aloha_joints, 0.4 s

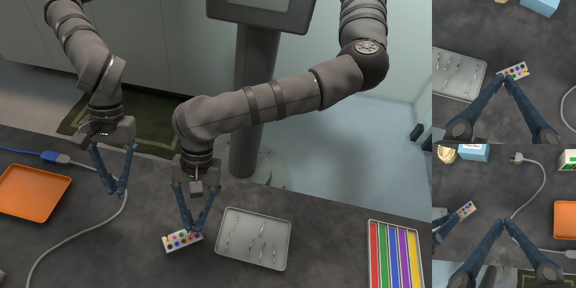R joints 88 34 -89 84 -131 81 -164, 700 -154 110, 41 11 -91, 25 -97 0, 3. L joints 86 10 -97 69 -142 88 -131, 701 24 48, 42 8 -91, 18 -98 0, 4. Camera 977 159 722, -59 -18 -79, -31 95 1
[1.493, 0.171, -1.686, 1.209, -2.477, 1.540, -2.282, 0.03, 1.529, 0.587, -1.562, 1.467, -2.278, 1.421, -2.870, 0.03]

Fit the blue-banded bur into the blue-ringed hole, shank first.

[1.499, 0.172, -1.685, 1.212, -2.473, 1.545, -2.285, 0.00, 1.529, 0.587, -1.562, 1.468, -2.279, 1.421, -2.870, 0.00]
